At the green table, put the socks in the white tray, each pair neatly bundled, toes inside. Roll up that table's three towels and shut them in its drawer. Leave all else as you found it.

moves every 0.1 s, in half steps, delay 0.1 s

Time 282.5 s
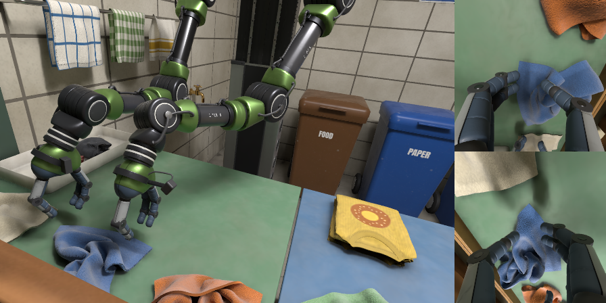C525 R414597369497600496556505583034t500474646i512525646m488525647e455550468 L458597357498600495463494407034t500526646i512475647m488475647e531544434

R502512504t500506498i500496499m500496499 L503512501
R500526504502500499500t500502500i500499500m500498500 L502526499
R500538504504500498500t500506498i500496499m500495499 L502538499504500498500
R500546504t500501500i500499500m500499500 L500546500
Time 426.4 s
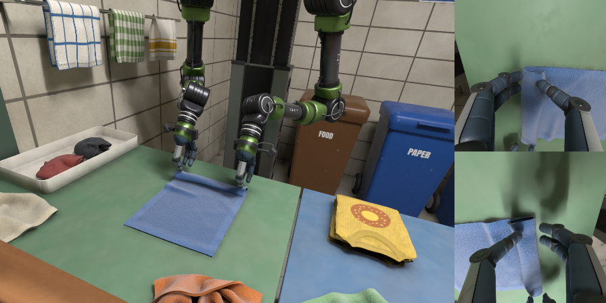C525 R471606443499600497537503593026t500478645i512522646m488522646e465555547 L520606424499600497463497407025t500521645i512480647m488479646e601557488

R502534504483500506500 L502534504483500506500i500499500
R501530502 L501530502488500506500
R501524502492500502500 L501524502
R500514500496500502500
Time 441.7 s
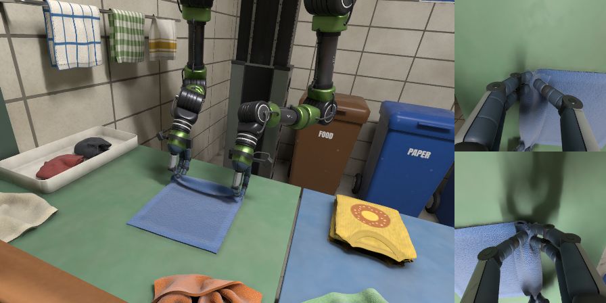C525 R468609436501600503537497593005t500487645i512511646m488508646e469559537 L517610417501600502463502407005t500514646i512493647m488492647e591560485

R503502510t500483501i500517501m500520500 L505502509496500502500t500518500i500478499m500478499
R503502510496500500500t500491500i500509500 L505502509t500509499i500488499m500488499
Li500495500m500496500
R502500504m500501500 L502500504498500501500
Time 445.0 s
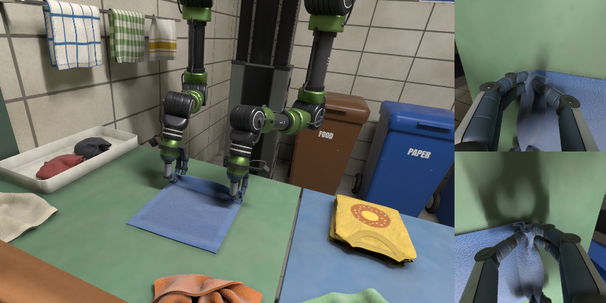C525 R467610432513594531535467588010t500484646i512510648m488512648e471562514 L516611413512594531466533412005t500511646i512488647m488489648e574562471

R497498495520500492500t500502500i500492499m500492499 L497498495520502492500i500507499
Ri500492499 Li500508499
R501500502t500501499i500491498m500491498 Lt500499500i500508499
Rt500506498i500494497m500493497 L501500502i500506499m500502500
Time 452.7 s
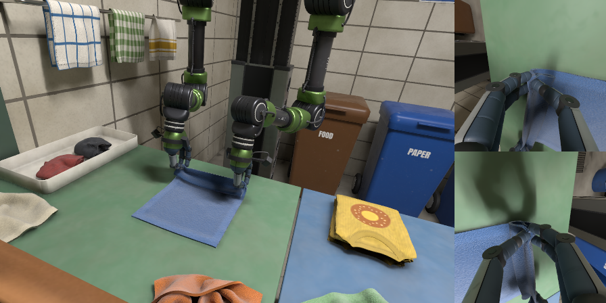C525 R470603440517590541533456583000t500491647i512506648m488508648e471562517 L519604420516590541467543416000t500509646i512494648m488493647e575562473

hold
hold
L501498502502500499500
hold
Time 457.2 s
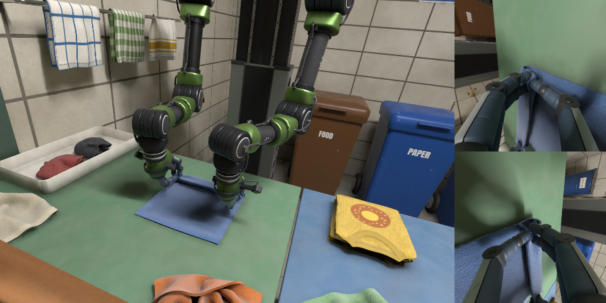C525 R465609429526573564527431567000t500492646i512506648m488508648e468560491 L515609409525573564473569432000t500509645i512493648m488492648e559560453

R500502500
hold
hold
L501500502
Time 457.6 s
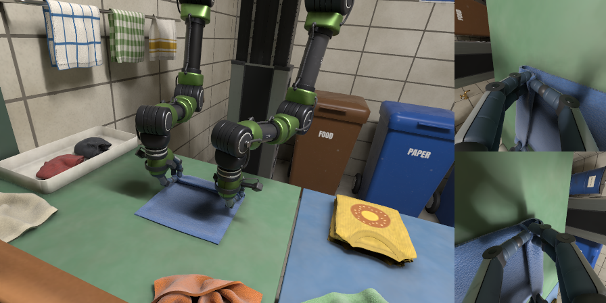C525 R465609429525576561528434570000t500492647i512506648m488508648e468561493 L514609409524576561472565430000t500509646i512493648m488492648e560560454

hold
R501500502498500501500m500489495 L501500502498500501500i500512494m500511495
R500500500489500506500t500509495i500493496m500493496 L501500502489500506500t500492497i500507496m500506497
R499500498480500508500t500499498i500502498m500501498 L500500500480500508500t500501499i500498498m500498498
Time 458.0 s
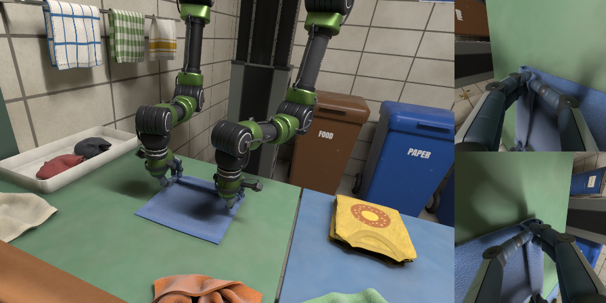C525 R465609429524577560528436571000t500492646i512507648m488508648e468561494 L514609408524577560472564429000t500509646i512493648m488492648e561560455

R500500496471500513500t500492499i500508499m500507499 L499502498470500511500t500507500i500492499m500493499
R499500494464500514500t500492499i500509499m500507499 L498502496464500514500t500509500i500492499m500493499
R499500494464500514500t500492500i500508500m500507500 L498500496464500514500t500508500i500492499m500493499
R498500496466500513500t500497500i500504500m500504500 L498500496466500513500t500504500i500496500m500495500
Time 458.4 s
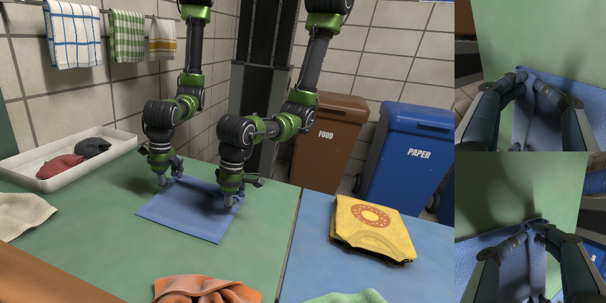C525 R465610428518587545532451581014t500484645i512515646m488515646e470562502 L514610407518587545468549419014t500516645i512486647m488485646e566562462

R498500496476500510500i500501500m500501500 L499498498478500509500t500501500i500499500
hold
Rm500499500 L500500500495500503500t500495498i500504499m500503499
R500498500 Lt500491497i500507498m500507498
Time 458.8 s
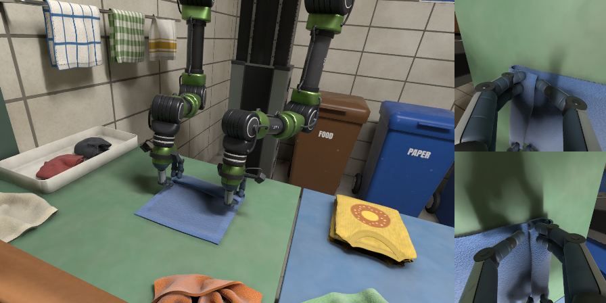C525 R465610427514592536534461586016t500483645i512516647m488516646e470562507 L514610407514592536466539414016t500517645i512485646m488483646e569562465

L501500502t500490496i500508497m500509497
Rm500499500 Lm500507498
Lt500498500i500503500m500503500
Rm500499500 Li500502500
Rm500499500 L500498500t500501502i500500501m500499501
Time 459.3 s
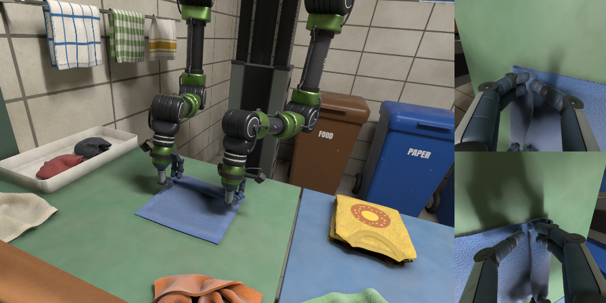C525 R465610427514592536534461586016t500483645i512516647m488516646e470562507 L514610407514592536466539414002t500510643i512490645m488490645e569562466

L499496498t500501501
Rm500499500 L498492496498500501500t500502501i500499501
L497484495495500503500
L498478496487500505500m500499501
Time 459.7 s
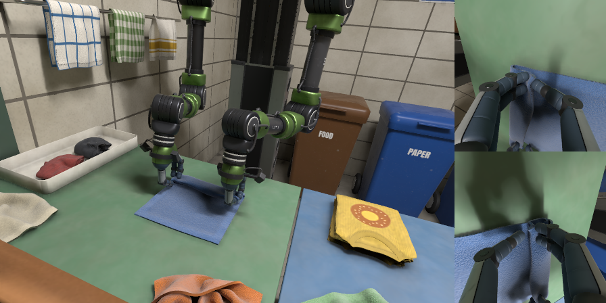C525 R464610427514592536534461586016t500483645i512516647m488516647e470562507 L513609406514593535466538414005t500511644i512489646m488489645e569562466

L500472500478500509500t500501501
L504472507468500512500t500501501i500499500
L504474512463500515500
L506480517464500514500
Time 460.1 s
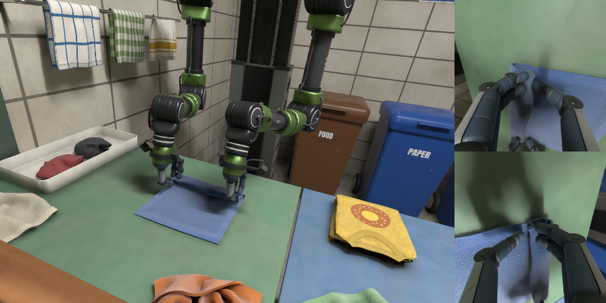C525 R464610427514592536534461586016t500483645i512516647m488516647e470562507 L513605406508597521464523409007t500513645i512489646m488488646e574562472

L507488519468500512500
L510494524474500511500t500504500i500496500m500497500
L513498529478500509500
L514498536481500507500
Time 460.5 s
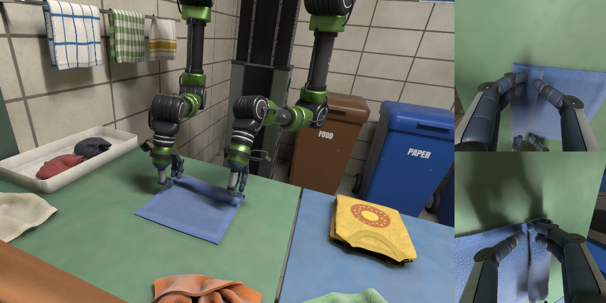C525 R465610427514592536534461586016t500483645i512516646m488515647e470562507 L514604409502600505463505407012t500515645i512486646m488486646e583561480

L516498539485500506500
L514500536489500506500
L512500528
L506500517
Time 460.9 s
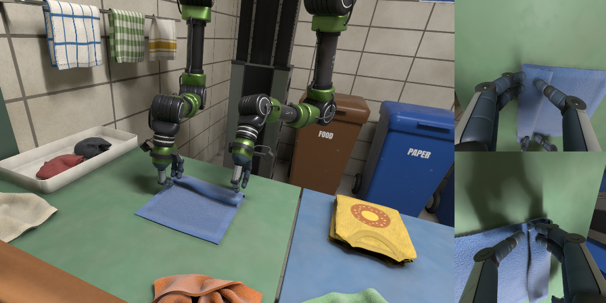C525 R465610427514592536534461586016t500483645i512516646m488515647e470562507 L517604414499600498463498407015t500516645i512485646m488485646e591560484

hold
hold
hold
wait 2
L502504504496500500500t500508500i500492500m500492500
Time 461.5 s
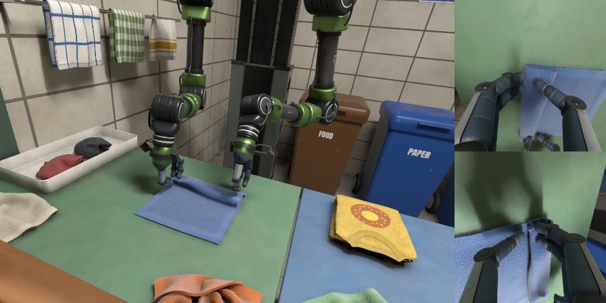C525 R465610427514592536534461586016t500483645i512516646m488515647e470562507 L517604415499600498463497407015t500516645i512485646m488485646e592559485

R501500502 L502510504494500501500
L502520504490500503500
L502526504487500505500
R500498500 L502532504487500505500
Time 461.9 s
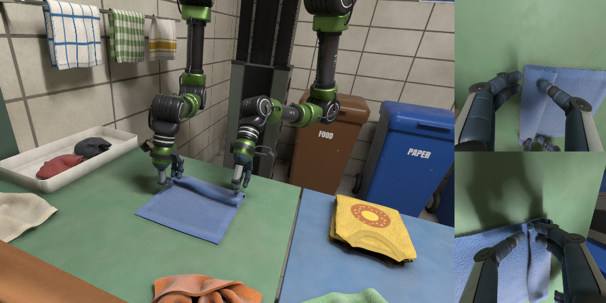C525 R465610427514592536534461586016t500483645i512516646m488515647e470562507 L517607415498600493463493407030t500524645i512477646m488477646e595559486

R499494498 L502532504488500506500
R498486496496500502500 L500528504489500506500
R497480495490500503500 L500522504491500505500
R499472498481500507500 L500514504
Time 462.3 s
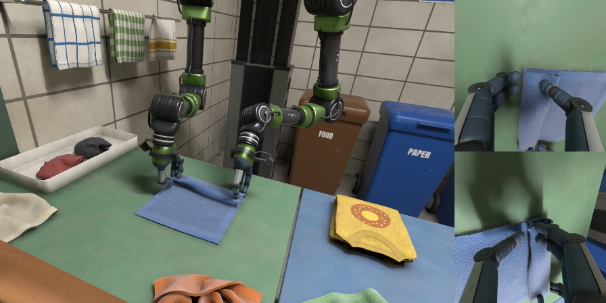C525 R464608426514593535534463586015t500483645i512516646m488515647e470562507 L517611415495599487464486408030t500524645i512477646m488477646e598558487

R502468504472500510500
R506468511466500513500
R506472515463500515500 Lt500501501
R507482519466500513500
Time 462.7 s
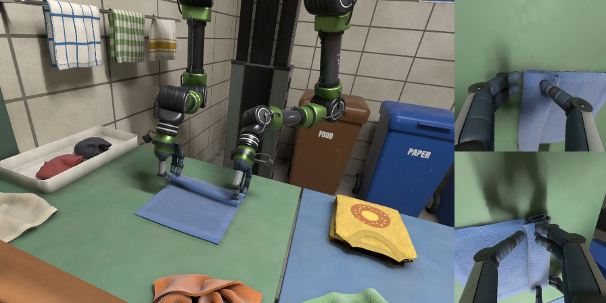C525 R465604426508598518536480591015t500483645i512516646m488515647e471562517 L517612416494599485464484408031t500525645i512477646m488477646e599557487

R507490521471500513500m500501500
R509496527476500510500
R512500532480500508500
R514500536485500506500
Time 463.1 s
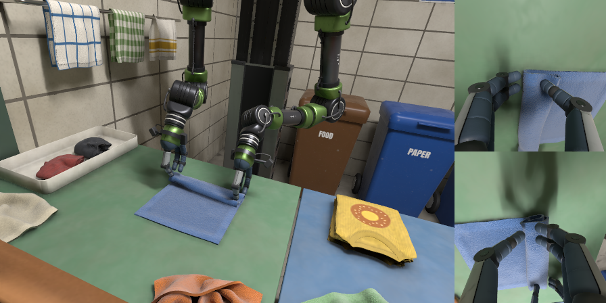C525 R466603430501600504537496593016t500483645i512516646m488516647e471561529 L517612416494599485464484408031t500525646i512477646m488477646e599557487

R515500537488500504500
R511500530492500502500
R509500522
hold
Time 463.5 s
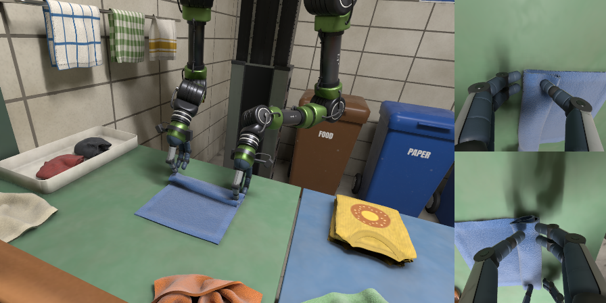C525 R468603435499600498537502593016t500483645i512516646m488516647e469559537 L517612416494599485464484408031t500525646i512477646m488477646e599557487

R503500505498500501500
hold
hold
hold
